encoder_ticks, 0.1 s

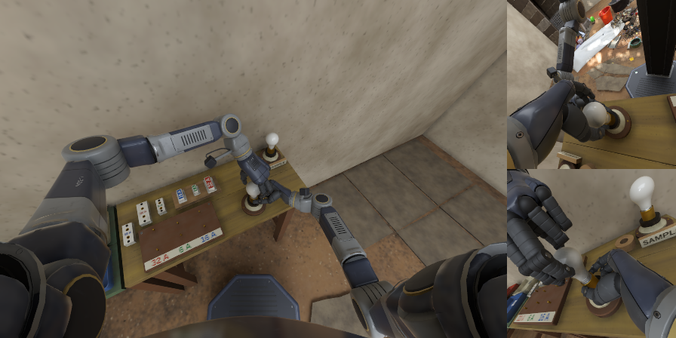R joints 60 13 -74 63 101 -56 -28, 436 -5 69, -24 92 -30, 97 25 0, 14, tips 17 27 124, 18 67 125, 6 45 63, -10 43 56, -22 41 50. L joints 18 71 -96 67 112 -72 -86, 431 -2 144, 0 1 -100, 61 79 0, 63, tips 15 -6 124, 24 -85 125, 6 -84 125, -10 -40 60, -22 -40 54. Torso joints 687. Base. Head 0 55. Camera 104 1 737, 57 0 -82, 0 -100 0
2732,2195,1209,2770,3200,1415,1724,14,17,27,124,18,67,125,6,45,63,-10,43,56,-22,41,50,2257,2854,958,2812,3322,1228,1066,63,15,-6,124,24,-85,125,6,-84,125,-10,-40,60,-22,-40,54,687,0,0,2048,2048,2679

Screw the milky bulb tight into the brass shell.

2724,2199,1212,2761,3203,1419,1718,0,14,65,107,22,29,106,6,45,63,-10,43,55,-21,41,51,2352,2852,915,2948,3242,1412,1343,61,15,-9,124,24,-85,125,6,-84,125,-10,-40,62,-21,-40,58,687,0,0,2048,2049,2679
